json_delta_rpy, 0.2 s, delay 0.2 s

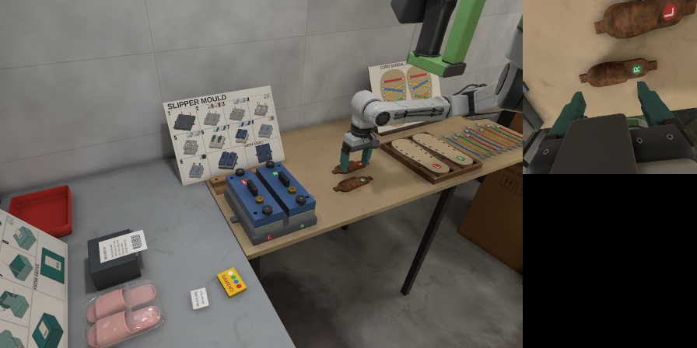R 710 81 66, 0 0 -100, 5 -100 0, 83. Base. Camera -56 762 717, 75 -32 -58, -39 -92 1

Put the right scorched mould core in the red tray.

{"arm": {"position": {"x": 0.0, "y": 0.0, "z": -2.0}, "rotation": {"roll": 0.0, "pitch": -0.2, "yaw": 0.2}}}
